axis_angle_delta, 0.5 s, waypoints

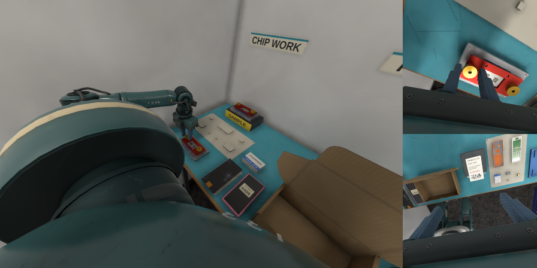R 372 -256 406, 0 0 -100, 0 -100 0, 110. L 313 476 45, -1 0 -100, 23 -97 0, 33. Base. Head 52 44. Camera 80 65 501, 45 57 -69, 79 -62 0

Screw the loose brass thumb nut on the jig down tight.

right position: 0.0 0.0 0.0
left position: 0.0 0.1 -0.1; rotation: 0.01 0.00 1.00 53.1
base: 0.0 0.0 0.0
head: -0.1 0.0
